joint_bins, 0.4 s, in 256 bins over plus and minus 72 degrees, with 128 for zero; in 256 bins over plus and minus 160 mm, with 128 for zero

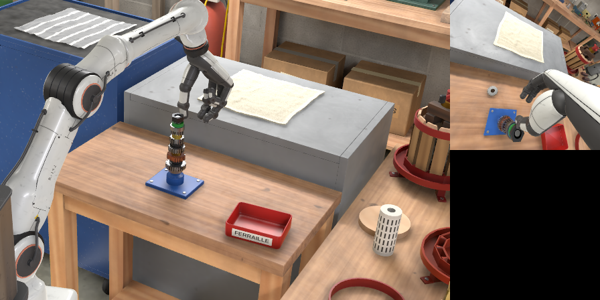R joints 26 29 58 -33 88 -6, 665 -297 203, -20 21 -96, 67 -69 -29, 48, tips 20 33 176, 34 103 178, 9 103 178, -14 57 94, -31 55 85. Torso joints 350. Camera -1148 -522 1088, 88 7 -48, 11 -99 7

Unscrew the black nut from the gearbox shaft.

120 96 175 121 90 165 78 128 135 127 128 124 128 128 125 127 128 128 127 128 128 127 128
